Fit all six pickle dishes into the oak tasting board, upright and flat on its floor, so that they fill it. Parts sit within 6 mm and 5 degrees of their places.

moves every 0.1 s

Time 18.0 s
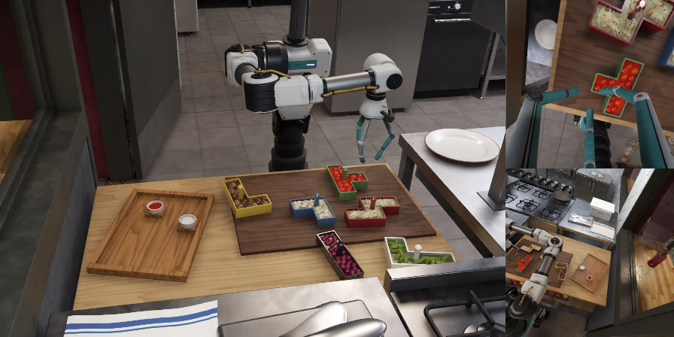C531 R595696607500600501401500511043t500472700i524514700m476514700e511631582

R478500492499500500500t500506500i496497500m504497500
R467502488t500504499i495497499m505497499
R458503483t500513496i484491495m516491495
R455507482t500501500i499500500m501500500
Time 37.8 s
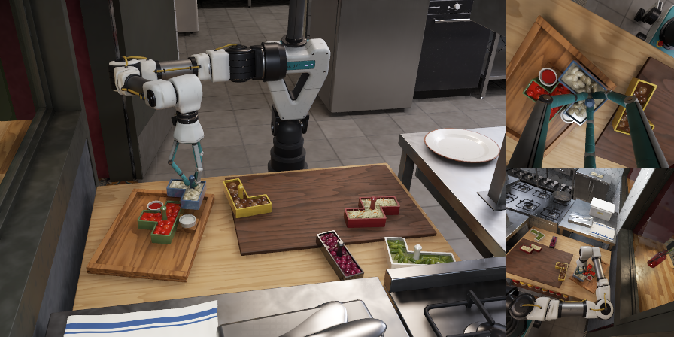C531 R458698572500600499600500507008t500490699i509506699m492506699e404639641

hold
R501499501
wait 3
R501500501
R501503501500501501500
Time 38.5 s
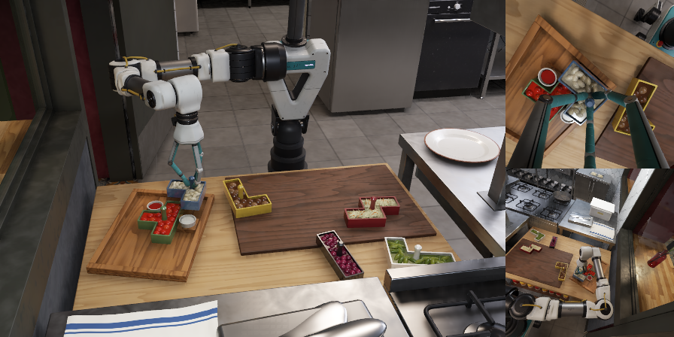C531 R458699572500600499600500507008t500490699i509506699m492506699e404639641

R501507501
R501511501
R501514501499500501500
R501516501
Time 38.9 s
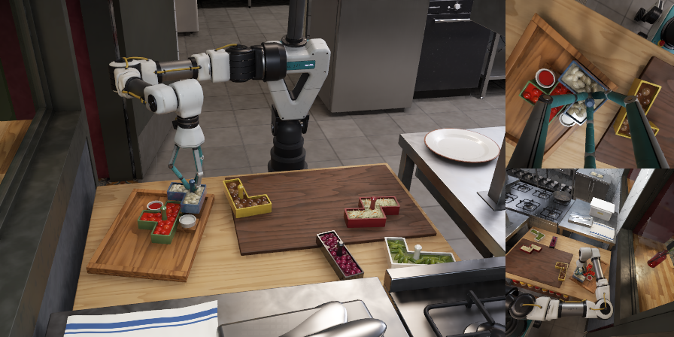C531 R458702571499600500600501506008t500490699i509506699m492506699e404640641

R501517502
R501516502
R501513501
R500508501
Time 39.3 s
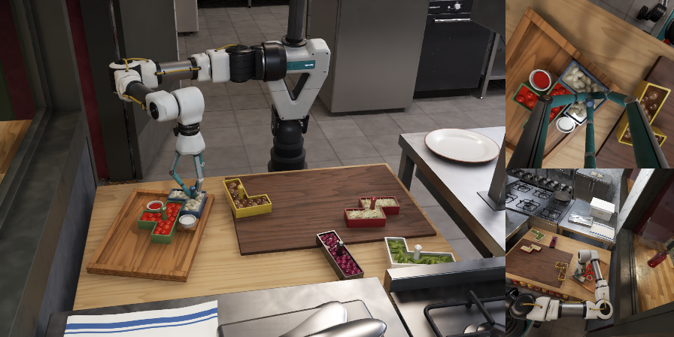C531 R458708572499600499600501506008t500490699i509506699m492506699e404641641

hold
hold
R501499501
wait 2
R501501501t500510496i486491494m513491494
Rt500501500i500500501m500500501
Rt500499500i501501500m499501500
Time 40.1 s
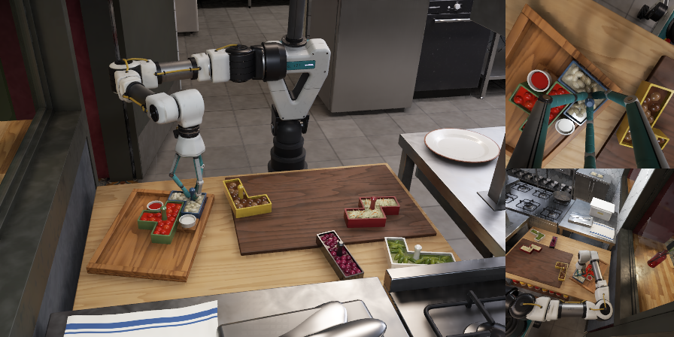C531 R458709571499600499600501506009t500489699i510506699m491506700e403641642

R501499501t500499500i501501500m499501500
R501498501t500498499i501501499m499501499
R501495501t500498500i502501500m498501500
R501491501t500491500i507504500m492504500
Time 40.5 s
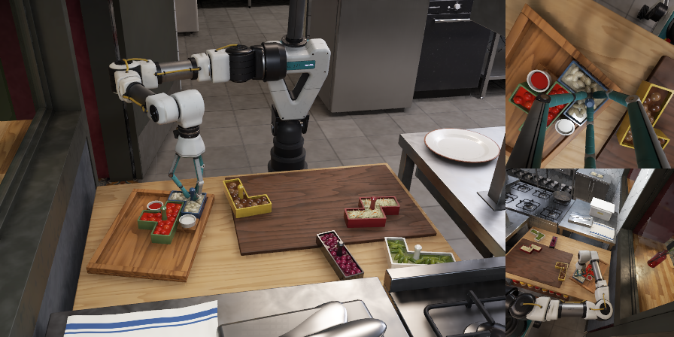C531 R458709571499600499600501506014t500487699i511507699m489507699e404641641

R501484501t500492501
R503471501i505502500e501492497
R509459502500499500500
R527457503501495500500
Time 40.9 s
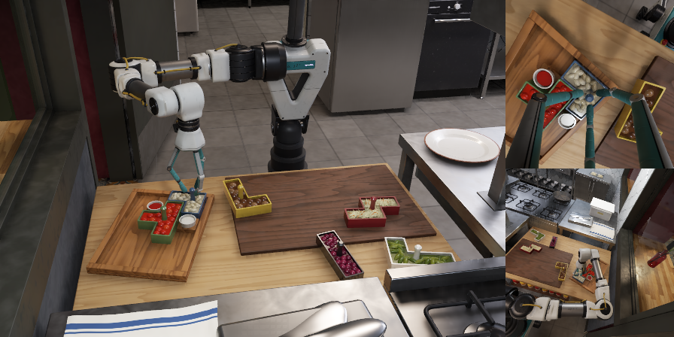C531 R458704571499600499600501506030t500479699i518511700m482511700e404640641

R547464504501490500500
R565477505501486500500
R574488506501483500500
R572497506501484499500e528491455
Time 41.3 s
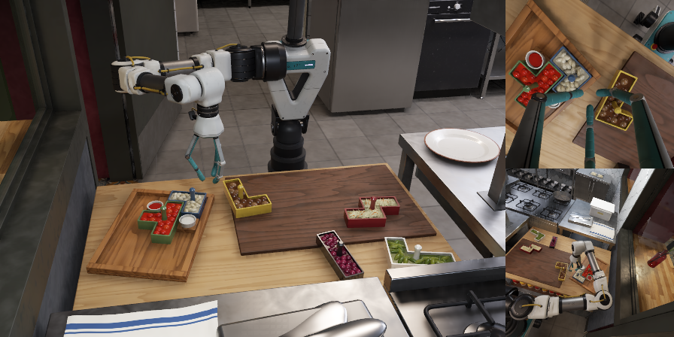C531 R472694572499600499599501516030t500479700i519511700m481511700e410636629

R565503506501486499500e526491461
R549506505501490499500e519496472
R533508504e513499482
R518507503
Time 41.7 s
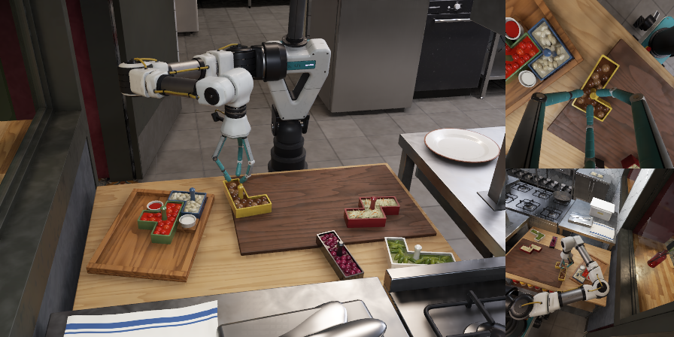C531 R492695574499600500595501531030t500479700i519511700m481511700e417634618

hold
hold
hold
hold
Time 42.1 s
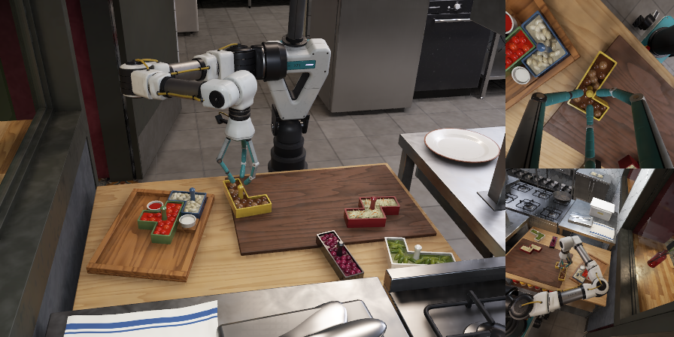C531 R494697574500600501595500532030t500479700i519511700m481511700e418634617

R501499501
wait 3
R501504501499500500500
R501510501
R501519501
R500526501
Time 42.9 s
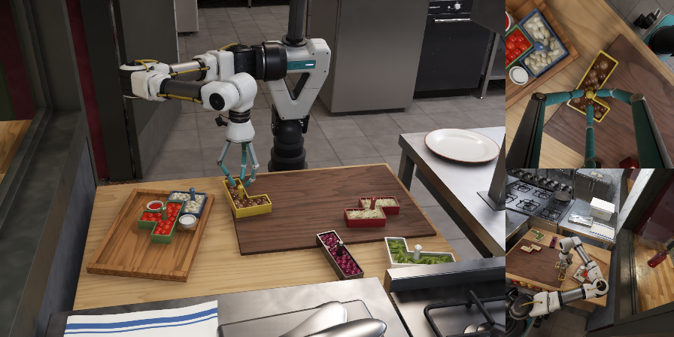C531 R494699574500600500595500532030t500479700i519511700m481511700e418635617

R500527501
R500522501
R501514501
hold
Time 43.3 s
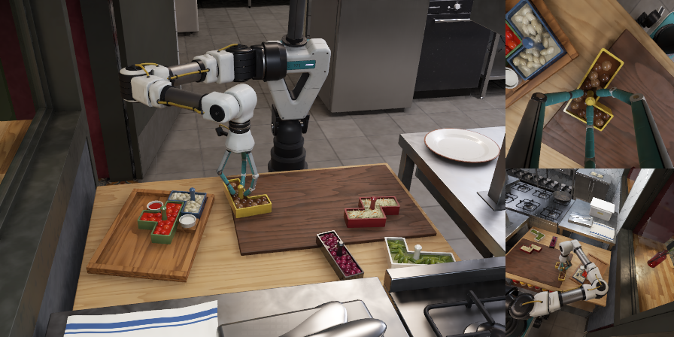C531 R494707574500600500595500532030t500479700i519511700m481511700e417637617

hold
hold
hold
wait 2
Rt500505500i496497500m505497500
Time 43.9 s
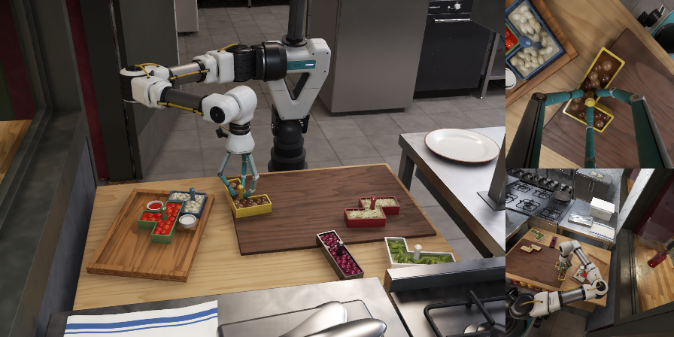C531 R494708574500600500595500532030t500479700i519511700m482511700e417638617

hold
Rt500505500i495497500m505497500
Rt500505500i495498500m505497500
Rt500505500i495498500m504497500
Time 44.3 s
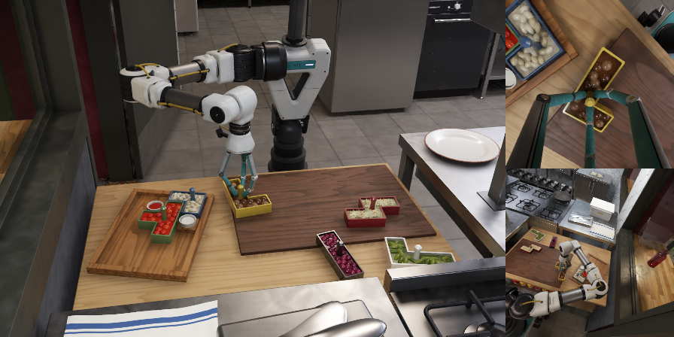C531 R494708574500600500595500532014t500487700i512507700m489507700e417638617

Rt500505500i495498500m505497500
Rt500505500i499499500m505497500
Rt500504498i494496497m506497497
Rt500512495i484490493m516491493
Rt500515493i479488490m520488490
Rm519489491
Rt500514495i480489491
R501496501
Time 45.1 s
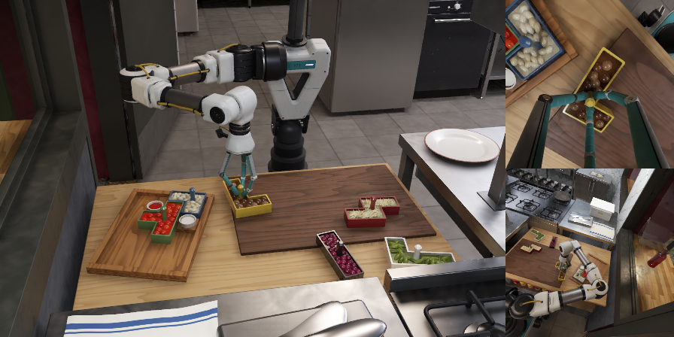C531 R494708574500600500595500532008t500490699i510506699m491505699e417638617

R501492501
R501485501
R501478501
R501475502
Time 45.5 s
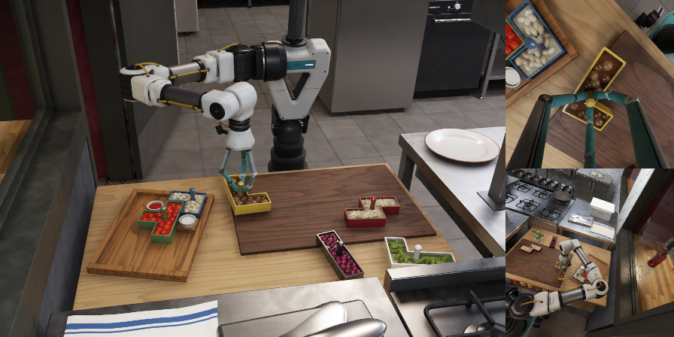C531 R494704574500600500595500532008t500490699i510506699m491505699e417637617

R501476502t500516494i478487490m522488490
R501482501t500518493i475485488m524486488
Rt500520492i473484487m527485486
hold
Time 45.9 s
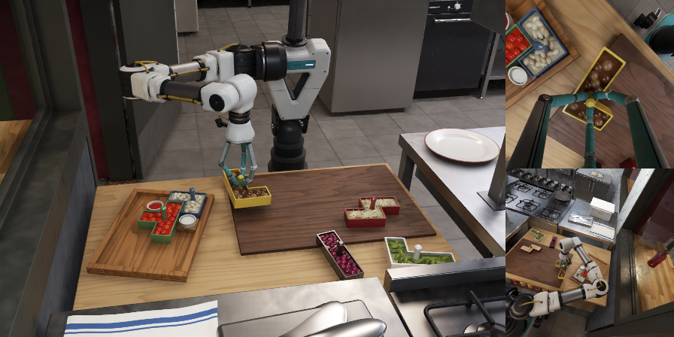C531 R494699574500600500595500532008t500490698i510506699m492505699e418635617

hold
hold
R501489501
R499480500
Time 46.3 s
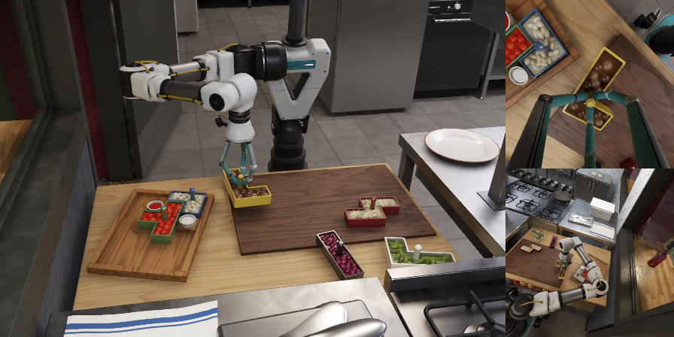C531 R494698574500600500595500532008t500490698i510506699m492505699e418635617

R490466494
R478459487500501500500
R460464475500504499500e489492516
R444475464499507499500
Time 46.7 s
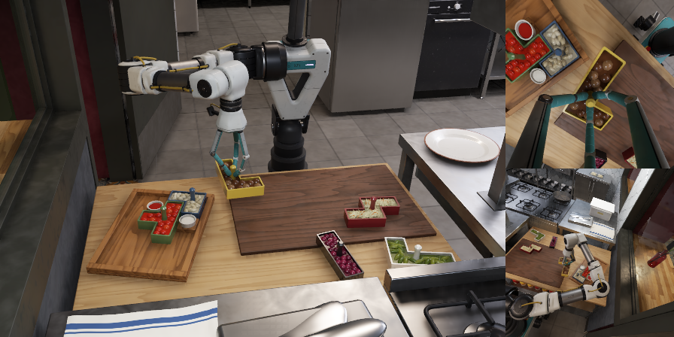C531 R487687569500600500595500530008t500490698i510506699m492505699e417633619

R432487457499510499500
R427494453499512499500
R425496452499513499500
R425497452499513499500
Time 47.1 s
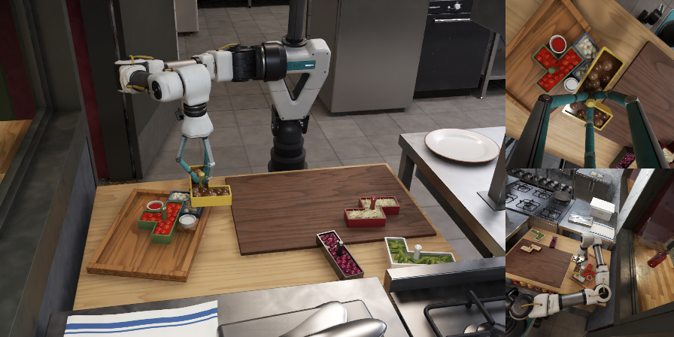C531 R464686554502600500598498518008t500490698i510506699m492505699e413633624

R425498452498513499500
R425498452498512499500e503498495
R425498452498512499500e507495490
R425498452498512499500
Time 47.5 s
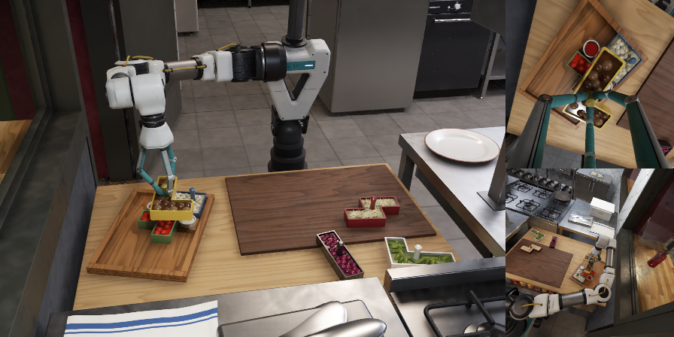C531 R444686540504600499600496506008t500490698i510506699m492505699e413633624

R426500452498512499500
R428505453498511500500
R436517459498508501500t500519493i472484486m528485486
R448528466498505501500
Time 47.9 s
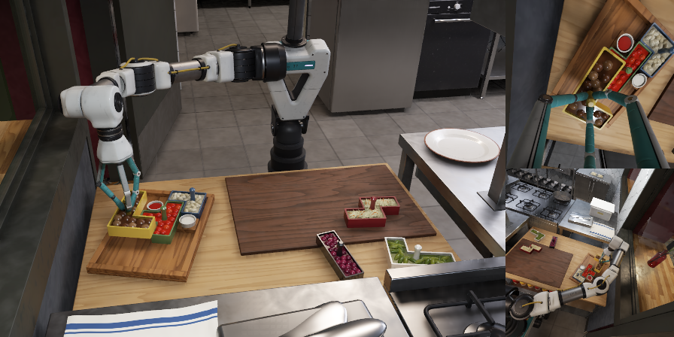C531 R419689524506600498600494494008t500491698i510506699m492505699e419632616

R466532479
R482529488
R494519496
hold
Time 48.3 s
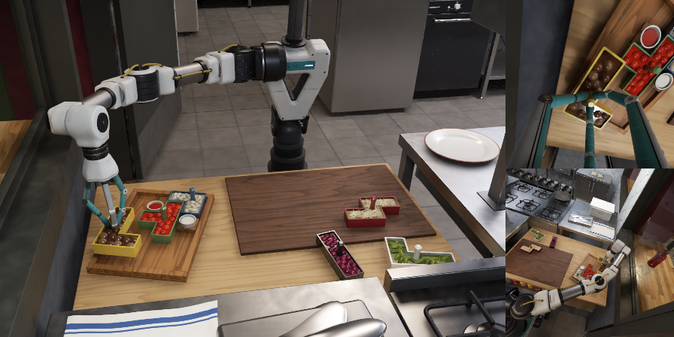C531 R412698520506600497600494492008t500491698i510506699m492505699e423635611

R501502501
hold
hold
R502498502
hold
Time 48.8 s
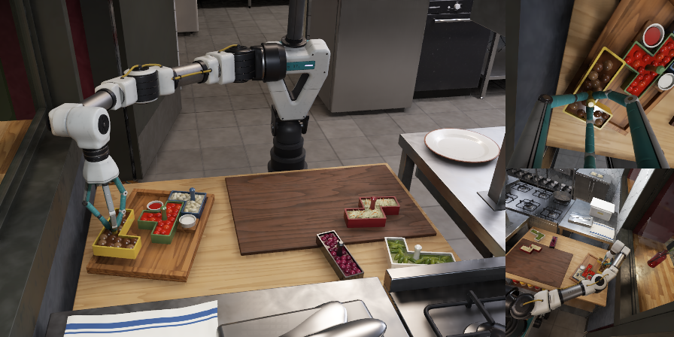C531 R412699519505600496600495493008t500491698i510506699m492505699e422635611

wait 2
Rt500518493m529486485
R502499502
R502501503499500499500
R502504503499500498500
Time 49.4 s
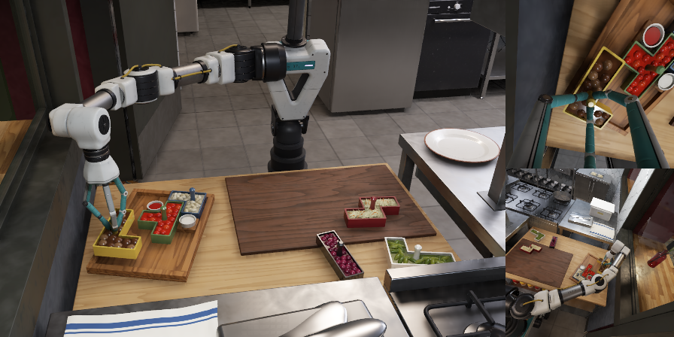C531 R412699519505600496600495493008t500491698i510506699m492505699e422636612

R501508503
R501511502
R502515502
R502516502
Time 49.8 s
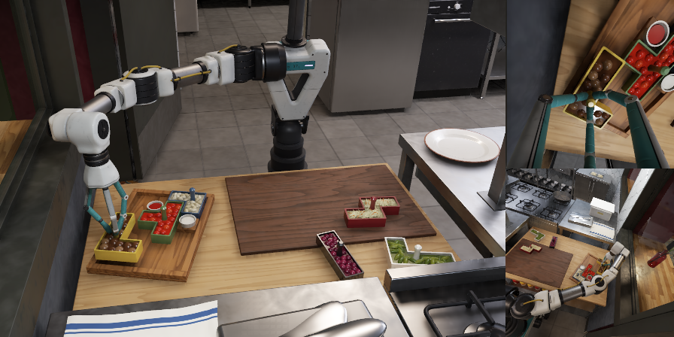C531 R412703520507600495599493493008t500491698i510506699m492505699e421638612

R501517502
R501514502
R501509502
R501505502
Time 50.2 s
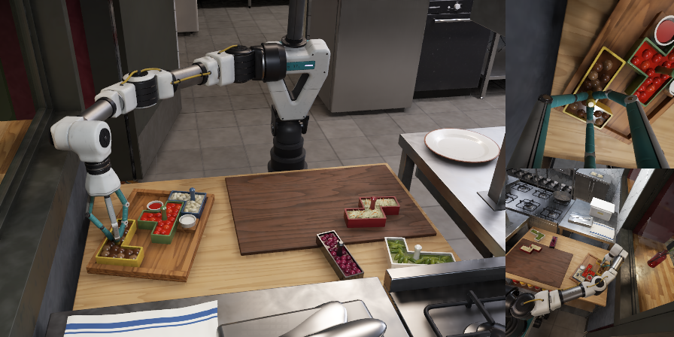C531 R412708520507600496599493493008t500491698i510506699m492505699e421640613

hold
R501499502
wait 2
R501501502t500513495i478489490m522489489
Rt500504498i492496497m508496497
Rt500499500i501500500m499500500
R501499502t500499500i501501500m499501500
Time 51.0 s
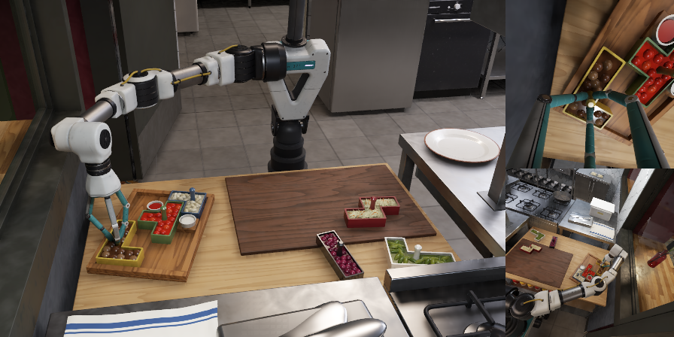C531 R412709520507600495599493493010t500489698i511507699m491506699e421640613

R501498501t500499500i501501500m499501500
R501495502t500498500i502501500m499501500
R501489502t500494500i505502500m494503500
R503481502t500492501i506503500m492504500
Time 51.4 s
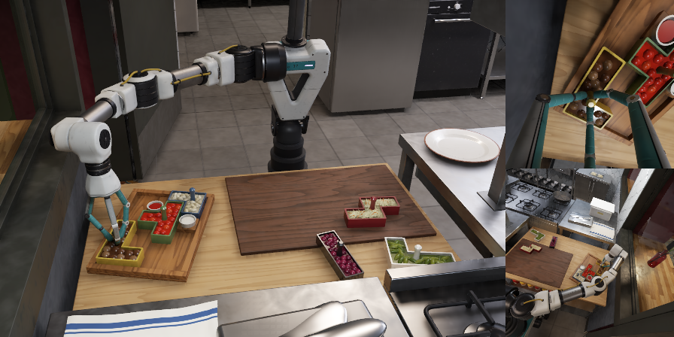C531 R412708520507600495599493493017t500486698i514508699m488508699e421640613

R508466503t500493501
R518455505
R539457510500499500500
R560467515500498500500
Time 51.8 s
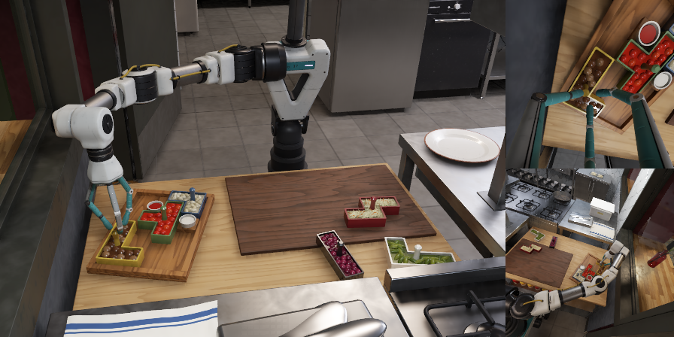C531 R416698520507600495599493493030t500479699i518511699m481511700e420636613

R577481518501496501500e496495505
R585491519501494501500e499496502
R588496520501493501500e503499496
R588498521501492500500e507499491
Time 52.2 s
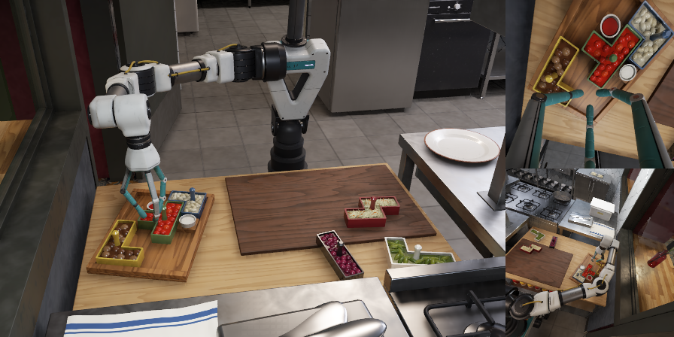C531 R437693525506600496600494497030t500479699i518511699m481511700e419634616

R588499521501492500500
R588499520501491500500
R588499520501491501500
R588499520501491501500
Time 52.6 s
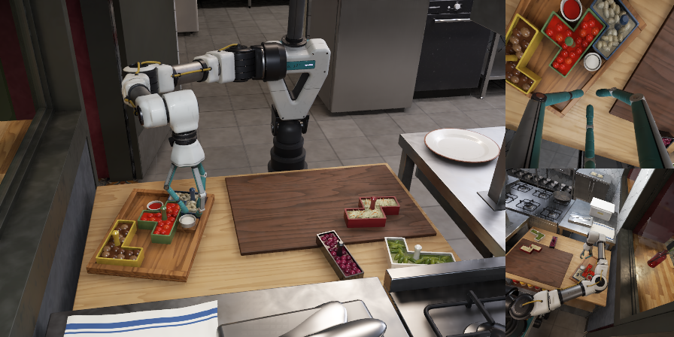C531 R468693531505600497600496507030t500479699i518511699m481511700e423634611

R588499520501491501500
R588498520501491500500
R588498520501492500500e536495470
R588499520501492501500
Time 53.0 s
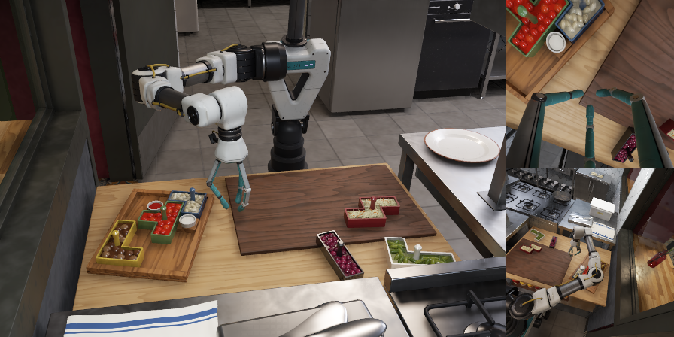C531 R495693537504600498599497516030t500479699i518511699m481511700e432633603

R588499520501491501500
R588499521501491501500
R588499521500491501500
R588499521500491501500
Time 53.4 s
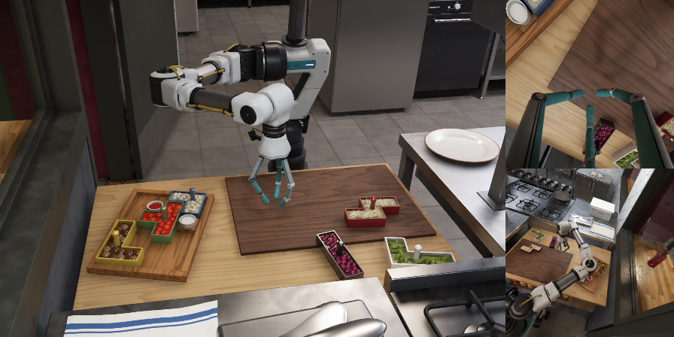C531 R522694542502600499597498525030t500479699i518511699m481511700e447631592

R588499520500491501500
R588499520500492501500
R587499520500492501500e569497479
R587499521500492500500e571495483
